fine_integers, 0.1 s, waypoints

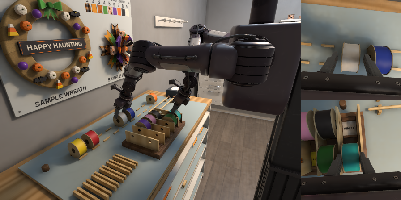R 395 -92 117, 42 0 -91, 0 -100 0, 40. L 685 31 93, 42 0 -91, 0 -100 0, 60. Base. Camera 72 709 527, 47 -80 -37, -87 -50 -3
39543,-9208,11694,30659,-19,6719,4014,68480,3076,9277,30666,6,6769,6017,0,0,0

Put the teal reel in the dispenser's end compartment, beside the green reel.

39379,-9284,11381,30692,-41,6679,4514,68428,3072,9107,30709,-109,6653,2318,4,-5,1
